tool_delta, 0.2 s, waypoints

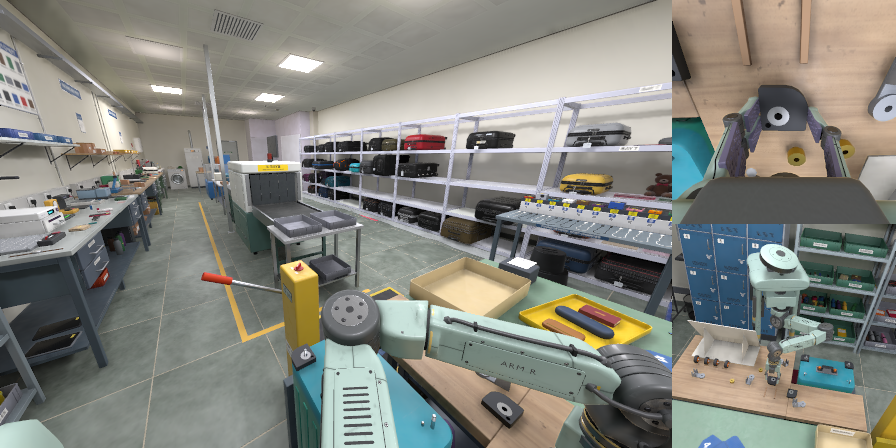R 371 514 208, 0 100 0, 51 0 -86, 57. Base. Head 37 17. Camera 535, 0 29 96, 100 0 0

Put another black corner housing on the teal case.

R496492473500500500487 B500500500
